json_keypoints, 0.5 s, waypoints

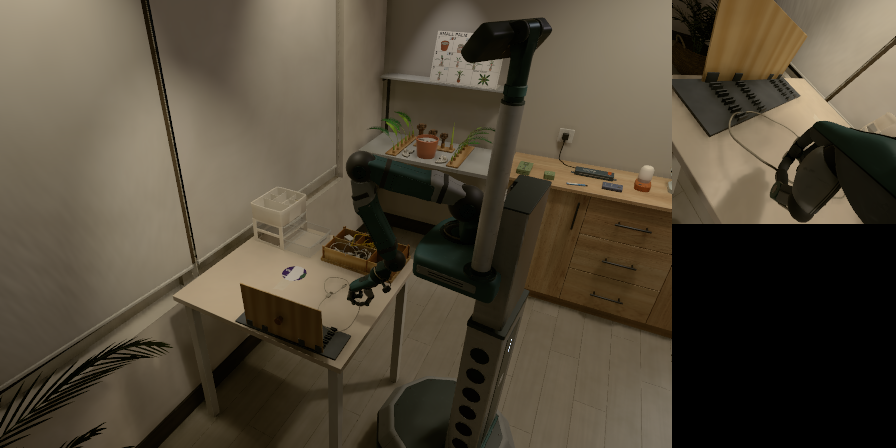R 349 141 49, -1 4 -100, 94 33 0, 0, tips 18 38 107, 20 50 108, 7 45 62. Base. Camera -329 1239 1151, 50 -70 -51, -82 -58 0
{"arm": {"points": [350.3, 135.9, 169.2, 339.5, 137.5, 49.3, 358.3, 144.2, 49.3], "thumb": [17.9, 38.3, 106.9], "index": [19.7, 50.0, 107.5], "middle": [6.5, 45.2, 62.5]}, "base": [0.0, 0.0, 0.000]}

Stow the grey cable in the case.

{"arm": {"points": [422.0, 170.2, 354.1, 387.1, 130.2, 246.0, 402.1, 141.4, 238.9], "thumb": [18.6, 49.2, 100.5], "index": [21.2, 40.7, 101.4], "middle": [6.5, 44.4, 63.1]}, "base": [0.1, 0.0, 0.000]}
